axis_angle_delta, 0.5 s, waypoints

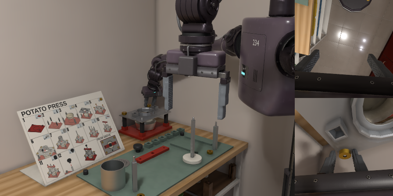R 362 -802 121, 14 -42 -90, 94 34 -1, 36. L 376 277 424, 0 0 -100, -78 62 0, 110. Base. Camera 530 888 615, -9 -96 -26, -100 10 -1

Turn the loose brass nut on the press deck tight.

right position: -0.1 -0.2 0.0; rotation: 0.01 -0.01 1.00 48.1; gripper: 2.0
left position: 0.2 0.0 -0.1; rotation: -0.72 0.67 0.19 0.1
base: 0.0 0.0 0.0
